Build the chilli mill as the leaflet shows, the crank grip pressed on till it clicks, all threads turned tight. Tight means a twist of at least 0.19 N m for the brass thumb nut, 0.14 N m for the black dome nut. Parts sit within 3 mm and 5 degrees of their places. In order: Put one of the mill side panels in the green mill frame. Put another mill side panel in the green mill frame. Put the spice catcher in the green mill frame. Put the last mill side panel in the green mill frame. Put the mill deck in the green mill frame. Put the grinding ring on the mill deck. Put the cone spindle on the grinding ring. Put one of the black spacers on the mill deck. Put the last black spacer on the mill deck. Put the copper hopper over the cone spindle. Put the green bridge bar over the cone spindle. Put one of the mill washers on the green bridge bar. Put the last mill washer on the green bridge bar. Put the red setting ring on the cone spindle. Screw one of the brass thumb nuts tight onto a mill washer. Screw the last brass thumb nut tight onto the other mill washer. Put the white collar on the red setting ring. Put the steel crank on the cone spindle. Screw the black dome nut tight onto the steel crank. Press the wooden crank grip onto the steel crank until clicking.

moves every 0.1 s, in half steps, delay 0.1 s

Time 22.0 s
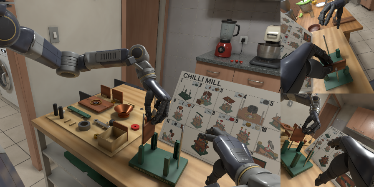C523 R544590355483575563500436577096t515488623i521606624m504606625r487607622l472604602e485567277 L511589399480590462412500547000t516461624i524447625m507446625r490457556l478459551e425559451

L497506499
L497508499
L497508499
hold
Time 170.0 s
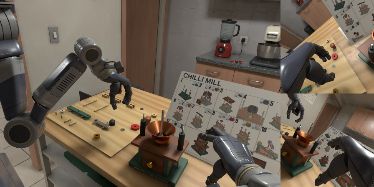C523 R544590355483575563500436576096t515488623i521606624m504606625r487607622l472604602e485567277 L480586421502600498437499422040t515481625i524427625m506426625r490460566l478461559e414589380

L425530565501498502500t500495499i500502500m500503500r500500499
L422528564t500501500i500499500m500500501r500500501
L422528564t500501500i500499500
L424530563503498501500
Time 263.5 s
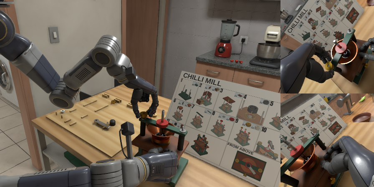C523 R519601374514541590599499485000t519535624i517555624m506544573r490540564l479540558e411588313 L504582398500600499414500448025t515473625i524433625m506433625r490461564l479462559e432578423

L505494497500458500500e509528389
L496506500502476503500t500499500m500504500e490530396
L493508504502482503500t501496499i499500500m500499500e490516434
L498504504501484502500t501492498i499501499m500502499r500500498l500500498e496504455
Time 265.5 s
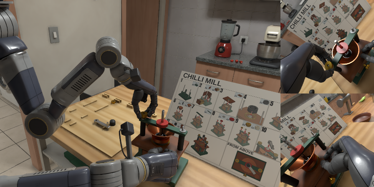C523 R519601374514541590599499485000t518535624i517555624m506544573r490540564l479540558e411588313 L503582398499600499410499456017t516470624i524437625m506438624r490458556l478458551e426586389

L502500499501606497500
L502500499499604498500
L502500499499604498500
L502500499499606498500t499491498
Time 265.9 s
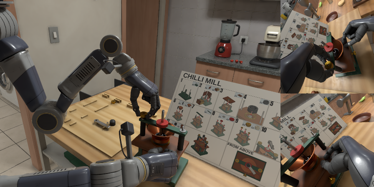C523 R519601374514541590599499485000t518535624i517555624m506544573r490540564l479540558e411588313 L503582398499600500405499533017t516469624i524437625m506438624r490457555l478458551e429585395

L501500497499606498500
L501498497499600498500e546464559
L501498497499584498500e530464587
L501498497497572499500e519462596
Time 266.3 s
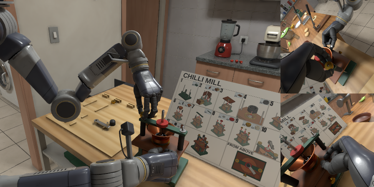C523 R519601374514541590599499485000t519535624i517555624m506544573r490540564l479540558e411588313 L503582398500600500456500590017t516470624i524437625m506438624r490457555l478458551e440578405

L501498497498572501500e520450593
L500500496500584500500e529428593
L499500498499584498500e533418581
L499500498498550501500t499490497
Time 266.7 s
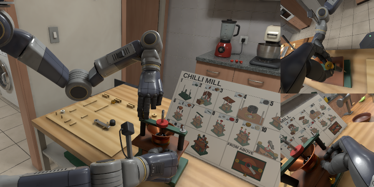C523 R519601374514541590599499485000t519535624i517555624m506544573r490540564l479540558e411588313 L503582398500600500513500599017t516470624i524438625m506438624r490457555l478458551e445567425

L499500498t498489497i499505499m500503499e507482512
Lm500504499
hold
Lt500493498i499503499m500503499
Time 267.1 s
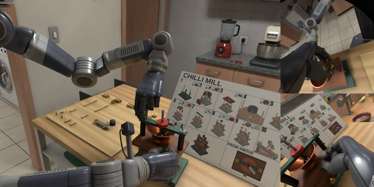C523 R519601374514541590599499485000t519535624i517555624m506544573r490540564l479540558e411588313 L503582398500600500535500594017t515469624i524438625m506437624r490457555l478458551e448560431

L499500498500498500500t500498500i500501500m500501500
L499500498500486500500t501501500i500499500m500499500e489500516
L502500499500450500500t501502500i500497500m500497500e459506544
L500500500500414500500e433522551
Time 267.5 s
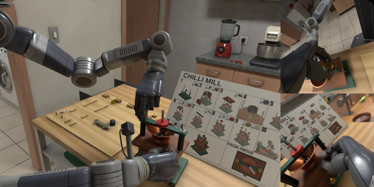C523 R519601374514541590599499485000t519535624i517555624m506544573r490540564l479540558e411588313 L503582398500600500530500595019t514471625i524437625m506437624r490457555l478458551e447560433

L497500499500400500500m500499500
L499500498498398501500m500501500
L501500497498398501500t500501500i500499500m500500501r500501502l500501501e440552490
L502500499500398500500l500500503
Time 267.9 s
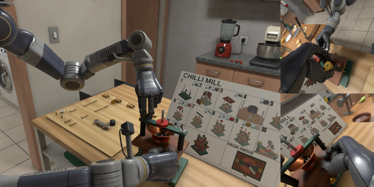C523 R519601374514541590599499485000t519535624i517555624m506544573r490540564l479540558e411588313 L503582398500600500461500592022t515472624i524435625m506435624r490457555l478458551e432568438

L502500499500398500500m500499500r500503503l501502504
L502500499500398500500r500502503
L501500497501398502500m500499500r500502503l501502503
L499500498499396503500r500502503l500501504
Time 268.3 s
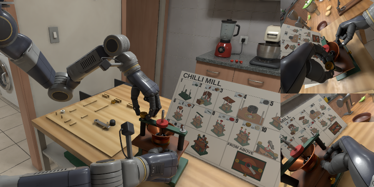C523 R519601374514541590599499485000t519535624i517555624m506544573r490540564l479540558e411588313 L504582398500600500407500538024t515473624i524434625m506435625r490459559l479460554e423577433

L500500500499396503500r500500502
L503502501501398502500i500499500r500500502
L503502501501398502500r500500502l501500501
L503498498501406502500t500495500i500504500m501504500r500500504l501500501e557490439
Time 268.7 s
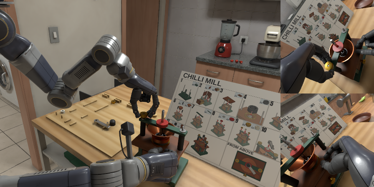C523 R519601374514541590599499485000t519535624i517555624m506544573r490540564l479540558e411588313 L504582398500600499408500461024t515473624i524434625m506434625r490460562l478461558e429579424

L507490493499438498500t500499500i500504500r500499503e534510406
L501498497501468502500i500504500l500500501e499530388
L491512505504482507500t501495499i500499500m500499500e487524414
L493510504503486505500t501491498i499500500m499501499r500500498l500500499e493508455
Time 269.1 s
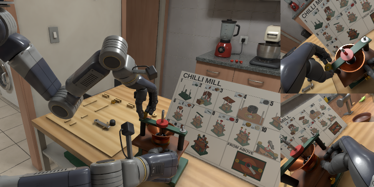C523 R519601374514541590599499485000t519535624i517555624m506544573r490540564l479540558e411588313 L505581397503600498436500423021t515473625i524437625m507437625r490460566l479461559e435581406

L498502501501486502500t501487497i499502499m499504498r500500497l501500497e502502468
L501500502500484500500t500490497m500503499e502502466
L501502502500484500500t500490497m500503499r500500497l501500497e500500462
L501500502500486500500t501489497m500504499r500500497e501498464
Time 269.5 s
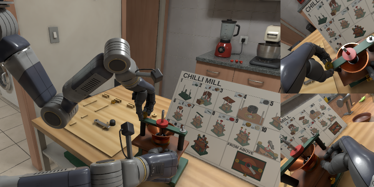C523 R519601374514541590599499485000t519535624i517555624m506544573r490540564l479540558e411588313 L503582398500600499447499415018t515470624i523437625m506437625r490460563l479461557e435582397

L501500502500486500500l500500498e501498467
L502500503500486500500r500500497l500500498e502496468
L501500502501486502500l500500498e503496470
L499500503503484501500r500499497l500499498e503496470
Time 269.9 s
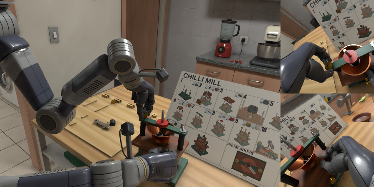C523 R519601374514541590599499485000t519535624i517555624m506544573r490540564l479540558e411588313 L503582398500600499455499411018t515470624i523438625m506437625r490460561l479461555e435582389

L500500504500484500500l500499498e502496473
L501502502500488500500e501494476
L501502502500496500500r499499499l500499499
L499500503500514500500l500499499e490506495
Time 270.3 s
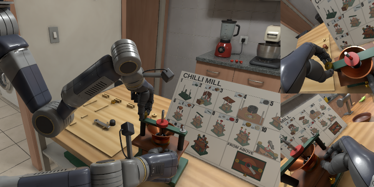C523 R519601374514541590599499485000t519535624i517555624m506544573r490540564l479540558e411588313 L503582398500600500466499406018t515470624i523438625m506437625r491459557l479460552e435581383

L499502503500554500500r499499499
L501502502499588498500r500499499l500499499
L499500503499602498500r500498499
L499500503499604498500
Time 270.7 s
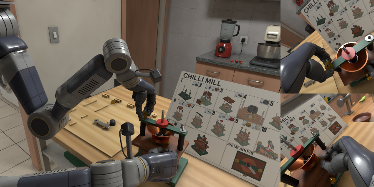C523 R519601374514541590599499485000t519535624i517555624m506544573r490540564l479540558e411588313 L503582398499600499435499424017t517470624i523438625m506438625r490458556l478458551e430584385

L501500502501604497500
L503500501501604497500t498490497
L502500499501606497500
L500500500499606498500
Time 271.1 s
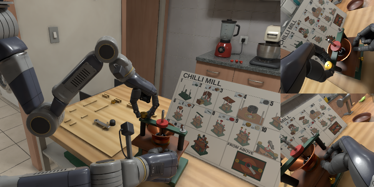C523 R519601374514541590599499485000t519535624i517555624m506544573r490540564l479540558e411588313 L503582398499600500402499482017t518470624i523437625m506438625r490457556l478458551e426587392

L502500499499604498500
L502500499499604498500t497491497i500503499m500504498
L502500499499606498500
L502500499499602498500e548462555
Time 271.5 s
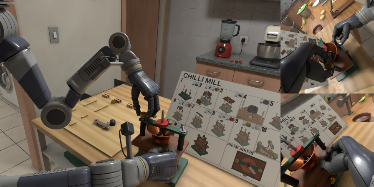C523 R519601374514541590599499485000t519535624i517555624m506544573r490540564l479540558e411588313 L503583398499600500424499565017t517469624i523437625m506437625r490457556l478458551e434583399

L502498499499588498500e531464582
L501498497499574498500e520462593
L501498497497572499500e520452593
L501500497497582499500e528430595
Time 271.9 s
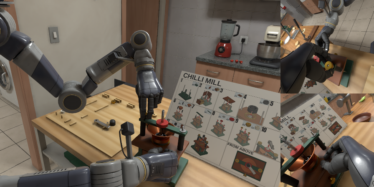C523 R519601374514541590599499485000t519535624i517555624m506544573r490540564l479540558e411588313 L503583398500600500480500598017t516470624i524437624m506437624r490457556l478458551e442575414

L499500498500586500500e534416585
L499500498498556501500e523440549
hold
L499500498
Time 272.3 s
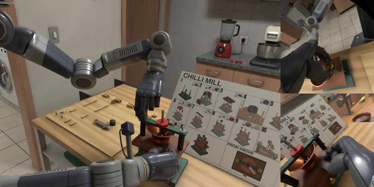C523 R519601374514541590599499485000t519535624i517555624m506544573r490540564l479540558e411588313 L503583398500600501531500595017t516470624i524437624m506437624r490457556l478458551e448560431

L499500498500500500500
Lt499493498i500501500m500503499
L499500498500498500500t500498500m500501500
L499500498500490500500t500501500i500499500m500499500e491498515
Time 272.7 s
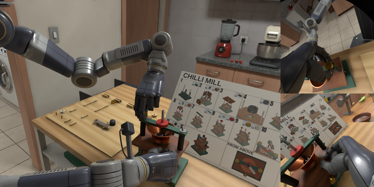C523 R519601374514541590599499485000t519535624i517555624m506544573r490540564l479540558e411588313 L503583398500600500535501594017t516470624i524437624m506437624r490457556l478458551e448560431

L500500500500454500500t500501500i500498500e462504542
L500500500500416500500m500499500e435522551
L499500498500400500500
L499500498498398501500e430554505
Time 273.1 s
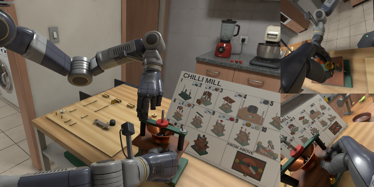C523 R519601374514541590599499485000t519535624i517555624m506544573r490540564l479540558e411588313 L503583398500600500501500600021t516471624i524435625m506436625r490457556l478458551e440562438

L501500497498398501500i500501500
L501500497500398500500
L502500499501398502500
L502498499499398503500
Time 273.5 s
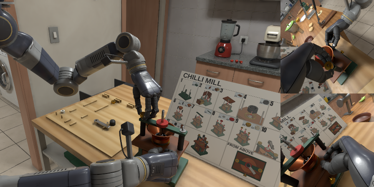C523 R519601374514541590599499485000t519535624i517555624m506544573r490540564l479540558e411588313 L503583398500600500437500578021t515472624i524436625m506435625r490457556l478458551e426573436

L502500499500398500500
L499500498500396500500
L499500498501396502500
L502502499501398502500
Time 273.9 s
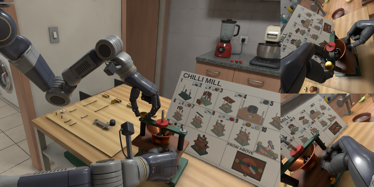C523 R519601374514541590599499485000t519535624i517555624m506544573r490540564l479540558e411588313 L503583398500600499401500511021t515472624i524436625m506435625r490457556l478458551e424580428

L503502501501398502500
L504498500501402502500t500501501i500502501m500503501r500503510l501503509e562484448
L510490494499434498500t500497500i500499500m500501500e539504418
L504496495500468500500t501492498i499501499m500502499r500502506l501502505e503528390
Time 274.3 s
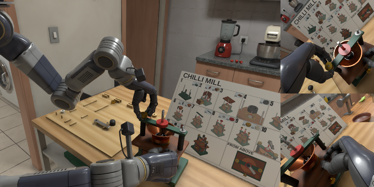C523 R519601374514541590599499485000t519535624i517555624m506544573r490540564l479540558e411588313 L504582398501600499427500431022t515473624i524436625m506436625r490458558l478459552e435578419

L492510502501482506500t501487497i499503499m500503498r500499498l500499498e487526410
L491512505503484505500t500490497i499502499r500500497l501500497e493510450
L497506507502486503500i500502500m500505498r500500497l501499497e501502471
L499504506501486502500r500500497l501499498e502502468
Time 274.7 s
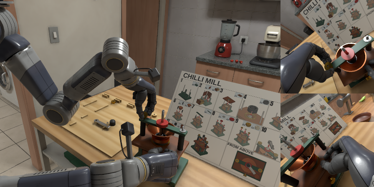C523 R519601374514541590599499485000t519535624i517555624m506544573r490540564l479540558e411588313 L504582397501600499440499420018t517470624i523438624m506436625r490459563l479460557e435582401

L499504506501486502500t497493498l500500498e498502462
L498504504501486502500t497492498r500499497l500500498e499500463
L498504504501486502500l500500498e499500468
L500504504501484502500r500499498l500499498e500498469
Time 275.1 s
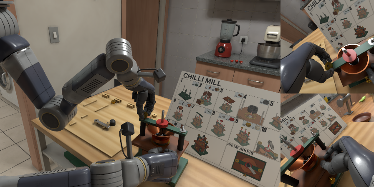C523 R519601374514541590599499485000t519535624i517555624m506544573r490540564l479540558e411588313 L504582398500600499450500413017t517470624i523438625m507437624r490459559l479460554e435582393

L500504504500484500500r500499498e501496471
L498504504500486500500m499503499l500499499e501498471
L498504504501486502500r499499499l500499499e502496473
L500504504501486502500e501494476
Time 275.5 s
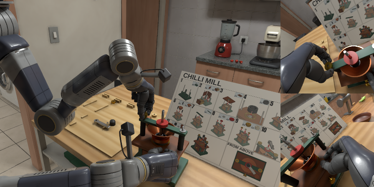C523 R519601374514541590599499485000t519535624i517555624m506544573r490540564l479540558e411588313 L504582398500600499461500408017t516470624i523438625m506437624r490458557l478459552e435582386

Lm500503499
L499502503500504500500i500502499e494502490
L499502503500542500500
L499504503500582500500
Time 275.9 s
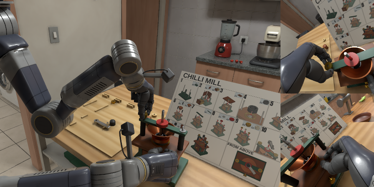C523 R519601374514541590599499485000t519535624i517555624m506544573r490540564l479540558e411588313 L504582398500600500465500406017t515470624i523438624m506437624r489457556l478458551e435581382

L498502504500600500500
L499502503500604500500
L499502503499604498500t498492498
L499502503499604498500
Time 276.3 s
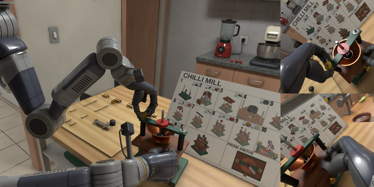C523 R519601374514541590599499485000t519535624i517555624m506544573r490540564l479540558e411588313 L503582397499600500414499450017t516470624i524438624m506437624r489457556l478458551e427586389

L501502502499604498500
L501502502499604498500
L501502502499606498500
L501502502499606498500
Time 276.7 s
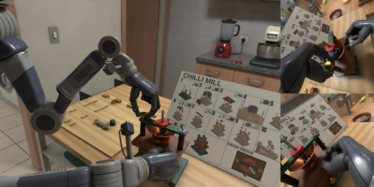C523 R519601374514541590599499485000t519535624i517555624m506544573r490540564l479540558e411588313 L503583397499600500403499525017t516470624i524438624m506437624r489457556l478458551e428586395

L501502502499606498500
L503500501499604498500
L503500501499590498500t497494498i499503499e537464569
L502500499499576498500e520466593
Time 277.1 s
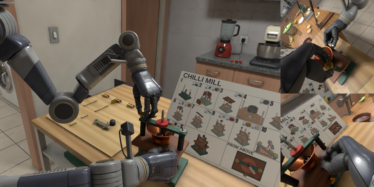C523 R519601374514541590599499485000t519535624i517555624m506544573r490540564l479540558e411588313 L503583398499600500449500586017t516470624i524438624m506437624r489457556l478458551e439579403

L502500499499568498500t497492498e518458594
L502500499499576498500m500502499e524440593
L502502499500590500500i500503499m500503499e534416594
L501502502498570501500t498491498e532426567
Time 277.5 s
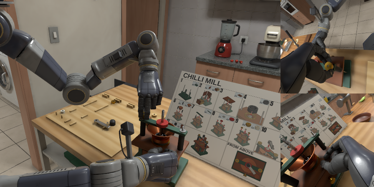C523 R519601374514541590599499485000t519535624i517555624m506544573r490540564l479540558e411588313 L503583398500600500495500600018t515470624i523438624m506437624r489457556l478458551e444570422

L501502502497532502500
L502502499498508501500
Li499504499m500504499
L500500500
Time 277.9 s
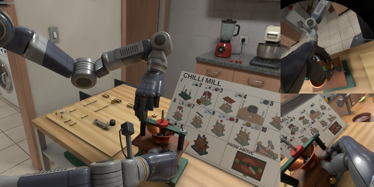C523 R519601374514541590599499485000t519535624i517555624m506544573r490540564l479540558e411588313 L503583398500600500534500594017t515470624i524438624m506437624r489457556l478458551e448560430

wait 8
L502500499500498500500t499495499i499503499m500503499
L502502499500490500500t500499500i500501500m500501500e491500512
L502502499500454500500t500501500i500499500m500499500e464506541
L500502500501418502500t500501500i500498500m500498500e434522553
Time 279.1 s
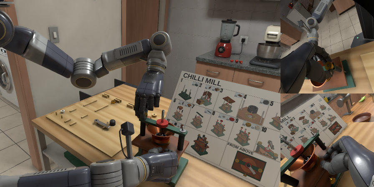C523 R519601374514541590599499485000t519535624i517555624m506544573r490540564l479540558e411588313 L503582398500600500533500595018t515470624i523438624m506437625r489457556l478458551e447561431

L498502501498402501500
L499500498498398501500e429554504
L499500498498396501500i500501500
L499500498500398500500
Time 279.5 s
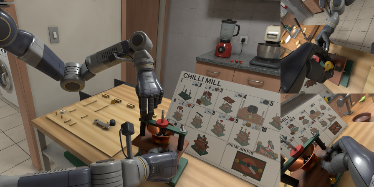C523 R519601374514541590599499485000t519535624i517555624m506544573r490540564l479540558e411588313 L503583398500600500463500593022t515472624i523436624m506435625r489457556l478458551e433569437

L501500497501398502500
L502500499499398503500
L500500500498398501500
L500500500501398502500
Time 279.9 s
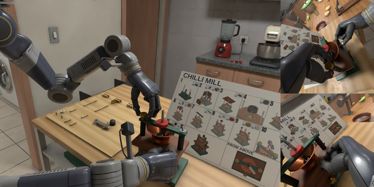C523 R519601374514541590599499485000t519535624i517555624m506544573r490540564l479540558e411588313 L503583398499600499408500539022t515472624i524437624m506435625r489457556l478458551e424578431

L502500499501398502500
L503502501501396502500
L501502502501396502500
L503498501501402502500t500501500i500501501m500503500r501502510l501503509e560484452
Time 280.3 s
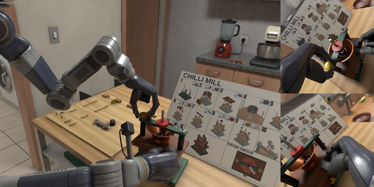C523 R519601374514541590599499485000t519535624i517555624m506544573r490540564l479540558e411588313 L503583398500600499407499463022t515472624i524437624m506435625r489457556l478458551e428580423

L507492496501434497500t501497500i500499501m500501500l501503508e535504420
L502498499503466501500t501492499i500501500m500502500r500501506l501501505e503524397
L495508503502478503500t502487497i499503499m500503499r500500497l500499498e492520418
L496506505502482503500r500500497l501500497e497510445
